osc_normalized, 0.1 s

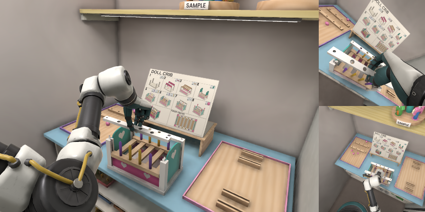R 467 -445 249, 1 1 -100, 92 -40 1, 18, tips 14 30 124, 24 62 125, 7 63 126, -10 43 56, -22 41 51. Base. Camera -149 -585 601, 91 8 -40, 10 -99 3

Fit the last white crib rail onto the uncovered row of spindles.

[0.000, -0.001, -0.051, 0.000, 0.000, 0.000, 0.93, 0.000, 0.000, 0.000, 0.000, 0.000, 0.000, 0.000, 0.000, 0.000, 0.000, 0.000, 0.000, 0.000, 0.000, 0.000, 0.000, 0.000, 0.000]
